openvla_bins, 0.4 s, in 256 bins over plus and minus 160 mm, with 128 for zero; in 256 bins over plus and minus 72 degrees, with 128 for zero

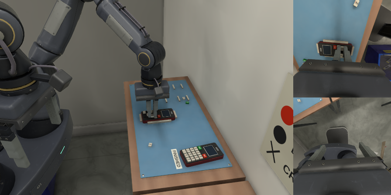R -214 81 452, 3 83 56, -17 56 -81, 110. L 20 56 803, 3 83 56, -99 9 -9, 9. Base. Camera 533, -3 -83 -56

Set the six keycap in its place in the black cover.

128 128 128 128 128 128 255 128 130 130 128 128 128 56 128 128 128
